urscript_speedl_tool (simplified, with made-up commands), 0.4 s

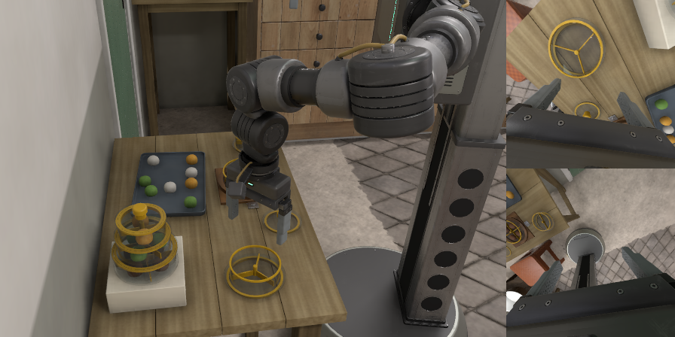R 115 353 1355, 0 100 0, 9 0 100, 110. L 21 613 742, 0 100 0, -78 0 62, 105. Base. Camera 687, 1 55 84, 100 -2 0

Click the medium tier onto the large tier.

right: speedl(in_tool([0.000, 0.000, 0.000, 0.00, 0.00, 0.00]), a=5)
right: rq_move(0)
left: speedl(in_tool([0.107, -0.085, 0.024, -0.01, 0.01, 0.03]), a=5)
left: rq_move(12)
set_base([0.000, 0.000, 0.000])
